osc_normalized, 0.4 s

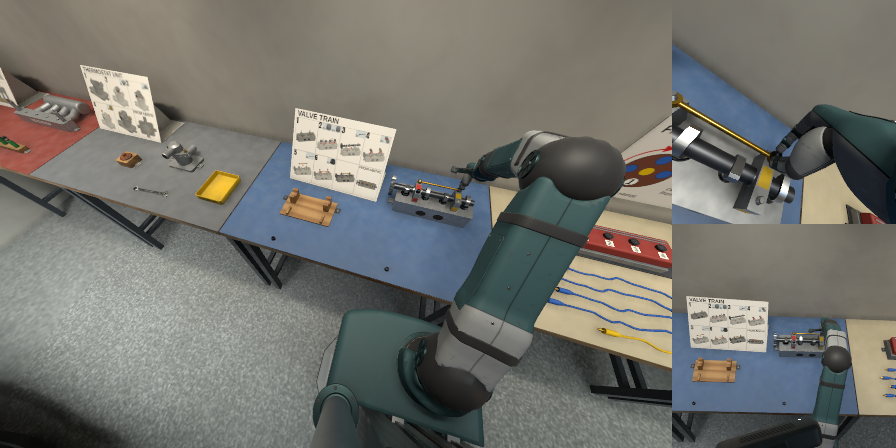R 693 -117 143, 0 0 -100, 98 -21 0, 1, tips 15 34 124, 16 57 125, 6 44 71. Base. Camera 8 191 780, 52 14 -84, 26 -97 0

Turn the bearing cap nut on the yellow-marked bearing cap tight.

[0.000, 0.000, 0.000, 0.000, 0.000, 0.000, 0.83, -0.052, -0.098, 0.025, 0.019, 0.099, 0.025, 0.000, 0.000, 0.000, 0.000, 0.000, 0.000]
